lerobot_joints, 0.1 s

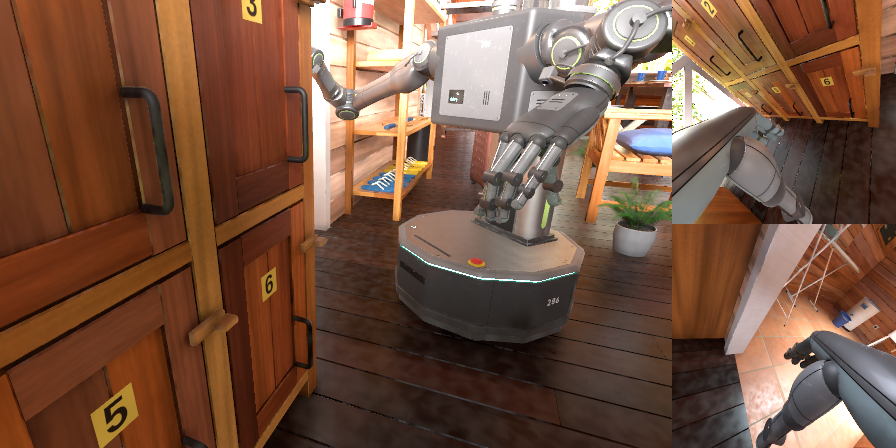R joints 24 63 123 57 -93 35, 567 -451 614, 0 0 -100, 100 0 0, 114, tips 18 -13 147, 25 124 148, 5 125 149, -15 125 145, -33 123 122. L joints -13 100 126 63 -45 48, 480 527 578, 0 0 -100, -100 0 0, 114, tips 18 13 147, 25 -124 148, 5 -124 149, -15 -125 145, -33 -123 122. Torso joints 299. Camera 939 916 737, -37 -87 -34, -92 39 0
{"right_j1.pos": 23.6, "right_j2.pos": 63.0, "right_j3.pos": 123.2, "right_j4.pos": 57.1, "right_j5.pos": -93.4, "right_j6.pos": 35.3, "right_grip.pos": 100, "right_thumb_x.pos": 17.7, "right_thumb_y.pos": -12.6, "right_thumb_z.pos": 147.0, "right_index_x.pos": 25.1, "right_index_y.pos": 124.1, "right_index_z.pos": 148.4, "right_middle_x.pos": 4.7, "right_middle_y.pos": 124.6, "right_middle_z.pos": 149.1, "right_ring_x.pos": -14.9, "right_ring_y.pos": 125.1, "right_ring_z.pos": 144.7, "right_little_x.pos": -33.4, "right_little_y.pos": 122.9, "right_little_z.pos": 122.4, "left_j1.pos": -12.9, "left_j2.pos": 99.8, "left_j3.pos": 125.9, "left_j4.pos": 63.5, "left_j5.pos": -45.2, "left_j6.pos": 47.6, "left_grip.pos": 100, "left_thumb_x.pos": 17.9, "left_thumb_y.pos": 12.6, "left_thumb_z.pos": 147.0, "left_index_x.pos": 25.1, "left_index_y.pos": -124.1, "left_index_z.pos": 148.4, "left_middle_x.pos": 4.8, "left_middle_y.pos": -124.5, "left_middle_z.pos": 149.1, "left_ring_x.pos": -14.9, "left_ring_y.pos": -125.1, "left_ring_z.pos": 144.7, "left_little_x.pos": -33.3, "left_little_y.pos": -123.0, "left_little_z.pos": 122.4, "t1.pos": 299.3}

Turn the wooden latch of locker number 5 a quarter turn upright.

{"right_j1.pos": 22.9, "right_j2.pos": 62.5, "right_j3.pos": 123.2, "right_j4.pos": 56.5, "right_j5.pos": -93.1, "right_j6.pos": 35.0, "right_grip.pos": 100, "right_thumb_x.pos": 17.7, "right_thumb_y.pos": -12.6, "right_thumb_z.pos": 147.0, "right_index_x.pos": 25.1, "right_index_y.pos": 124.1, "right_index_z.pos": 148.4, "right_middle_x.pos": 4.7, "right_middle_y.pos": 124.6, "right_middle_z.pos": 149.1, "right_ring_x.pos": -14.9, "right_ring_y.pos": 125.1, "right_ring_z.pos": 144.7, "right_little_x.pos": -33.4, "right_little_y.pos": 122.9, "right_little_z.pos": 122.4, "left_j1.pos": -11.9, "left_j2.pos": 97.4, "left_j3.pos": 126.0, "left_j4.pos": 62.9, "left_j5.pos": -47.3, "left_j6.pos": 46.4, "left_grip.pos": 100, "left_thumb_x.pos": 17.9, "left_thumb_y.pos": 12.6, "left_thumb_z.pos": 147.0, "left_index_x.pos": 25.1, "left_index_y.pos": -124.1, "left_index_z.pos": 148.4, "left_middle_x.pos": 4.8, "left_middle_y.pos": -124.5, "left_middle_z.pos": 149.1, "left_ring_x.pos": -14.9, "left_ring_y.pos": -125.1, "left_ring_z.pos": 144.7, "left_little_x.pos": -33.3, "left_little_y.pos": -123.0, "left_little_z.pos": 122.4, "t1.pos": 274.1}
